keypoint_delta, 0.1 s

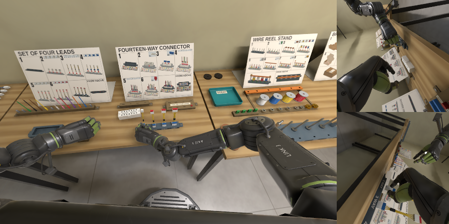R -120 578 350, -16 36 92, -99 -6 -15, 1, tips 16 36 124, 16 58 125, 7 45 62, -10 43 56, -22 42 51. L -323 492 311, -4 49 87, -100 4 -6, 12, tips 15 -28 124, 16 -66 126, 6 -43 74, -10 -41 66, -21 -39 60. Base. Head 3 53. Camera 1421, 0 80 61, 100 0 0

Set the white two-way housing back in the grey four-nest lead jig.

R499504500496495502505496503t501514495i503485494m500500500r500500500l500500500 L500500500505500500496500500t500500500i499500500m500500500r500500499l500500500 B500500500
